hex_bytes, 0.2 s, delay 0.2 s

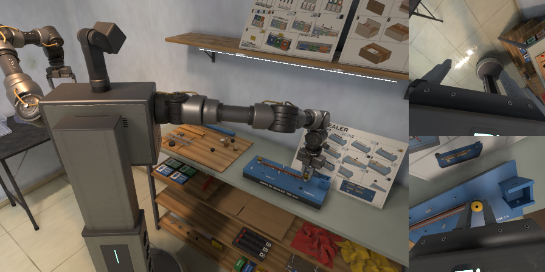R 468 777 933, 0 100 0, 67 0 -74, 24. L -755 506 1329, 0 100 0, 100 0 3, 110. Base. Camera 864, 0 52 86, 100 1 0

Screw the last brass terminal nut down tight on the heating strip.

8007FF8007F27FCD09D65800800800800800800000800800800
